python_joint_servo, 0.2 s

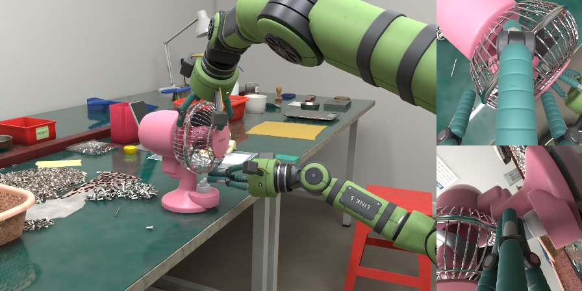R joints 11 4 5 99 -147 29 -120, 651 -227 65, 98 15 -9, -8 -6 -99, 2. L joints 113 -11 -119 49 -62 41 -145, 652 -168 214, 51 -44 -74, -43 -88 22, 85. Torso joints 595. Camera 176 671 393, 44 -86 -24, -89 -46 1
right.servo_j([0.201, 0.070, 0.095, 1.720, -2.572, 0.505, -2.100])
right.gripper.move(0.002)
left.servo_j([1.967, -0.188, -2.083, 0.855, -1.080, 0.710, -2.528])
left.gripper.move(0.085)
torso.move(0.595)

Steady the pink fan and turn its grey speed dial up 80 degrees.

right.servo_j([0.199, 0.075, 0.095, 1.717, -2.565, 0.503, -2.100])
right.gripper.move(0.000)
left.servo_j([1.947, -0.206, -2.083, 0.828, -1.078, 0.712, -2.538])
left.gripper.move(0.083)
